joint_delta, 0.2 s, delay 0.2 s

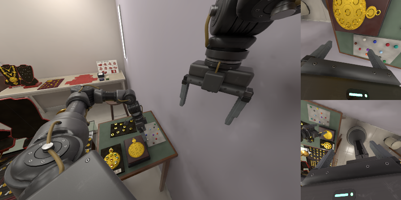R joints 158 -10 -117 90 -40 66 -154, 380 75 539, 0 0 -100, 0 -100 0, 110. L joints 77 66 -91 107 -64 10 87, 442 363 131, -1 -40 -92, 68 67 -30, 110. Torso joints 883. Base. Camera 120 56 717, 65 52 -56, 62 -78 0

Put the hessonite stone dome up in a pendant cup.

R501500500498500502499500 L639395321464495459396500 T499 B500500500
